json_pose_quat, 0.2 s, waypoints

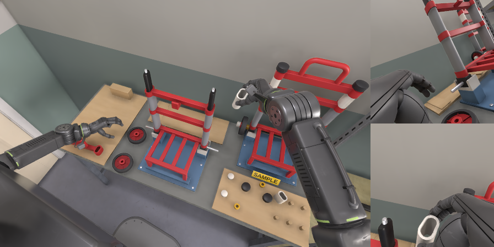R 581 -186 461, 10 58 -81, 99 -2 10, 34, tips 13 15 104, 21 61 105, 5 63 105, -9 36 47, -18 35 43. L 445 289 116, 40 -49 -77, -80 23 -56, 60, tips 13 -3 104, 19 -75 105, 5 -76 105, -8 -34 55, -18 -33 50. Base. Camera 162 -223 890, 50 27 -83, 47 -88 0
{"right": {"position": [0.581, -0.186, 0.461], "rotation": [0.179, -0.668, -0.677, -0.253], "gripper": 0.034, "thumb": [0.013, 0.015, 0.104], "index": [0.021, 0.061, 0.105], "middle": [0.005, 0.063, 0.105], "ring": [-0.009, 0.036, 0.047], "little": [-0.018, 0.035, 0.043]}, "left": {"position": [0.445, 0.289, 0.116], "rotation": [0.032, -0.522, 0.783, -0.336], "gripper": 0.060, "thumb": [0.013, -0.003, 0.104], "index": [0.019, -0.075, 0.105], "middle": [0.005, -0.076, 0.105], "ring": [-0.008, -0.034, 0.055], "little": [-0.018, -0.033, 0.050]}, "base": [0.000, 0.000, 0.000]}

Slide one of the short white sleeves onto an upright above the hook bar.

{"right": {"position": [0.582, -0.110, 0.510], "rotation": [0.226, -0.617, -0.729, -0.194], "gripper": 0.020, "thumb": [0.014, 0.030, 0.101], "index": [0.019, 0.055, 0.104], "middle": [0.005, 0.054, 0.103], "ring": [-0.008, 0.035, 0.047]}, "left": {"rotation": [0.033, -0.519, 0.785, -0.337], "gripper": 0.061, "thumb": [0.012, -0.002, 0.104], "index": [0.019, -0.076, 0.105], "ring": [-0.008, -0.034, 0.056], "little": [-0.018, -0.033, 0.049]}, "base": [-0.001, -0.001, 0.001]}
